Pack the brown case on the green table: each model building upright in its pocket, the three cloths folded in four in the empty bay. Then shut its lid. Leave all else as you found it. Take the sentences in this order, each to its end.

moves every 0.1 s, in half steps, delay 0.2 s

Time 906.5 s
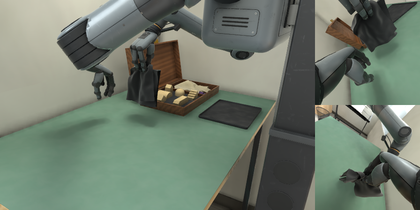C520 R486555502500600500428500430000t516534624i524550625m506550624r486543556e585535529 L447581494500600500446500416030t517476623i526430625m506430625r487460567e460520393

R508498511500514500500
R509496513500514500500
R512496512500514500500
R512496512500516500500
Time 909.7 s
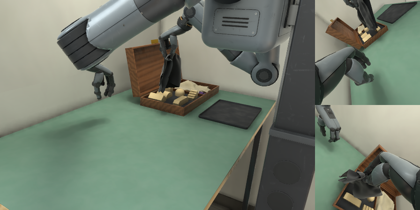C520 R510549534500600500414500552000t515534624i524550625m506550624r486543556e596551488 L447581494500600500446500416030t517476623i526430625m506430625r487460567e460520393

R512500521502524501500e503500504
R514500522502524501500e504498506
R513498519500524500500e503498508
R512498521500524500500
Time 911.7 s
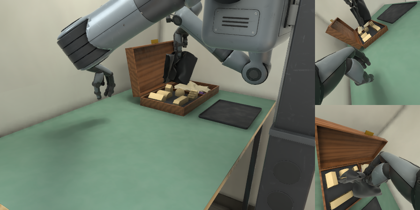C520 R523549557500600500490500599000t514534624i524550625m506550624r486543556e589552494 L447581494500600500446500416030t517476623i526430625m506430625r487460567e460520393

R510500520500524500500
R509500519500524500500
R509500519500524500500
R509500518500524500500
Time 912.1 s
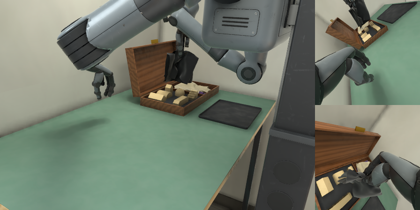C520 R525550561500600500508500600000t514534624i524550625m506550624r486543556e585552495 L447581494500600500446500416030t517476623i526430625m506430625r487460567e460520393

R508500517500522500500
R508500517500520500500
R508500515503518499500
R507500514503518499500
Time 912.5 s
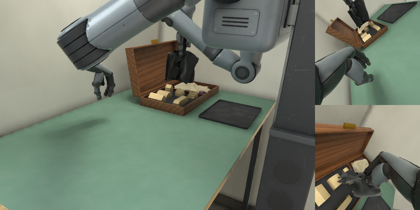C520 R527550565499600500526500597000t514534624i524550625m506550624r486543556e580552496 L447581494500600500446500416030t517476623i526430625m506430625r487460567e460520393

R507502514500516500500
R506500511500514500500
R506500511500514500500
R505500509500514500500
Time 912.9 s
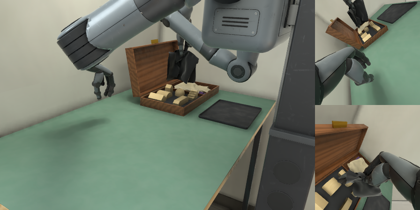C520 R529550568500600501538499592000t514534624i524550625m506550624r486543556e577551498 L447581494500600500446500416030t517476623i526430625m506430625r487460567e460520393

R505500509500512500500
R505500509500510500500
R503500508500508500500
R502500505500508500500
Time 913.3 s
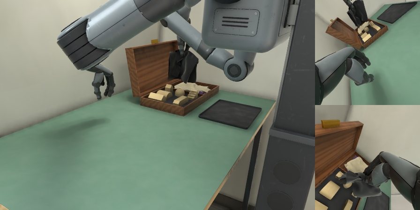C520 R530550570500600501547500588000t514534624i524550625m506550624r486543556e575551499 L447581494500600500446500416030t517476623i526430625m506430625r487460567e460520393

R503498504500506500500
R503498504500504500500
hold
R502500501500502500500
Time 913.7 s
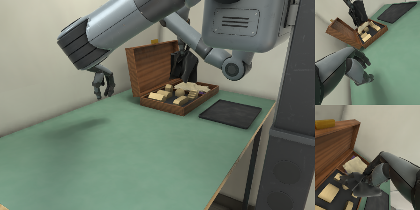C520 R530550572500600500552500585000t514534624i524550625m506550624r486543556e573550500 L447581494500600500446500416030t517476623i526430625m506430625r487460567e460520393

hold
hold
hold
hold
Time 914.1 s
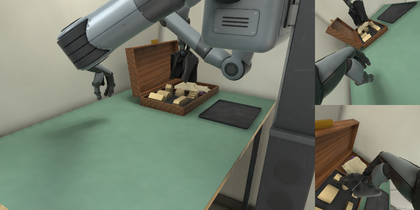C520 R531550572500600500554500584000t514534624i524550625m506550624r486543556e573550500 L447581494500600500446500416030t517476623i526430625m506430625r487460567e460520393

hold
hold
R500500500
hold
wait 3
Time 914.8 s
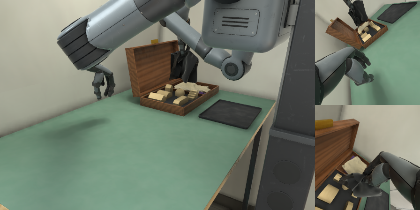C520 R530550572500600500553500585000t514534624i524550625m506550624r486543556e573550500 L447581494500600500446500416030t517476623i526430625m506430625r487460567e460520393

hold
R500500500
R501502503
R503502508
R505504513
R506506516
R508506521
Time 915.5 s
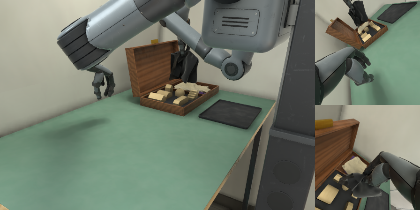C520 R531551573500600500553500584000t514534624i524550625m506550624r486543556e573550500 L447581494500600500446500416030t517476623i526430625m506430625r487460567e460520393

R510506525
R511510529
R510514531
R509518528
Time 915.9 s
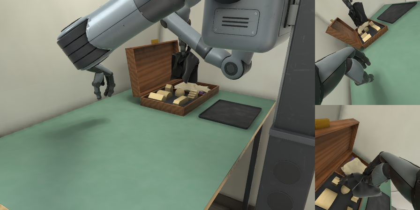C520 R532552578500600500553500584000t514534624i524550625m506550624r486543556e573550502 L447581494500600500446500416030t517476623i526430625m506430625r487460567e460520393

R509522524
R509528522
R509532519
R509534519
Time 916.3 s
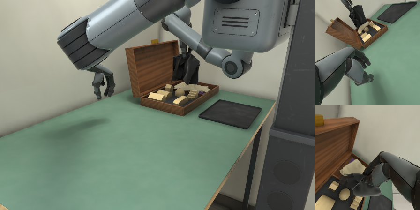C520 R534556584500600500553500585000t514534624i524550625m506550624r486543556e574549504 L447581494500600500446500416030t517476623i526430625m506430625r487460567e460520393

R509532519
R511528523
R515524525
R517520526e515496511
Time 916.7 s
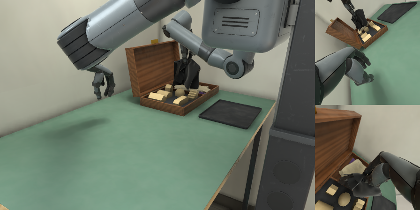C520 R536563588500600500553500585000t514534624i524550625m506550624r486543556e576550504 L447581494500600500446500416030t517476623i526430625m506430625r487460567e460520393

R518518528
R519518531
R519520529
R519522526503500499500
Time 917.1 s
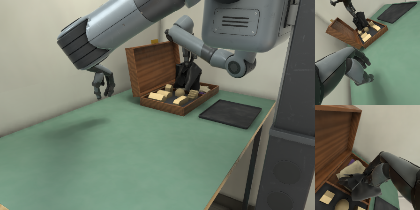C520 R539568594500600500553500585000t514534624i524550625m506550624r486543556e579549506 L447581494500600500446500416030t517476623i526430625m506430625r487460567e460520393

R517522526
R519522526505500498500
R517522526505500498500
R517524526505500498500
